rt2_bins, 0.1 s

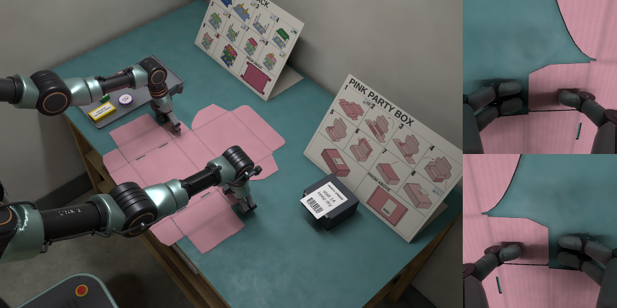R 660 -183 2, 10 12 -99, 1 -99 -12, 45, tips 0 -32 130, 12 31 130, -12 29 128. L 659 196 2, 9 -11 -99, 0 -99 11, 45, tips 0 32 129, 12 -30 130, -12 -29 129. Base. Camera 178 -809 1231, 37 50 -79, 81 -59 0

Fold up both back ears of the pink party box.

0 128 130 129 128 127 128 161 128 128 128 128 128 128 128 128 128 128 126 128 128 128 128 161 128 128 128 128 128 128 128 127 129 128 128 128
